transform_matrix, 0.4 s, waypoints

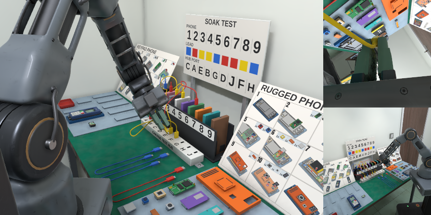R 402 -214 965, -41 -53 -74, 39 -84 38, 7. Base. Camera -269 -231 1307, 92 3 -39, 3 -100 0
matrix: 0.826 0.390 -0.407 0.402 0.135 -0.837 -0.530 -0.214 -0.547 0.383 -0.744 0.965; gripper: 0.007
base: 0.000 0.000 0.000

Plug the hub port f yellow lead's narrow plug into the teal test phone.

matrix: 0.963 -0.010 -0.269 0.410 -0.131 -0.891 -0.435 -0.228 -0.236 0.454 -0.859 1.022; gripper: 0.000
